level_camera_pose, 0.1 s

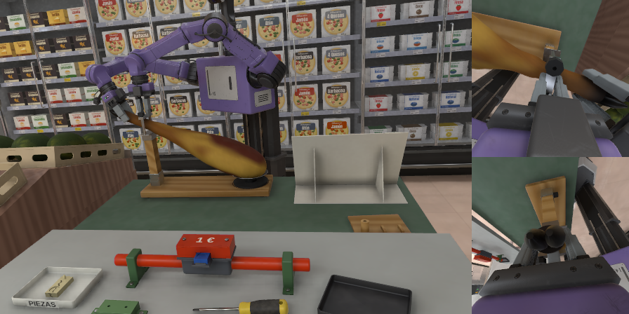R -469 253 1528, 48 87 -8, 18 0 98, 51. L -394 242 1511, -1 100 0, -98 -1 18, 19. Base. Camera 1383, -3 29 96, 100 9 0
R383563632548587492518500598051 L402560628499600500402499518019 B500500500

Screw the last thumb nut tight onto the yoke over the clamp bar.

R385564632548587489517503599041 L403560628498600500402498520000
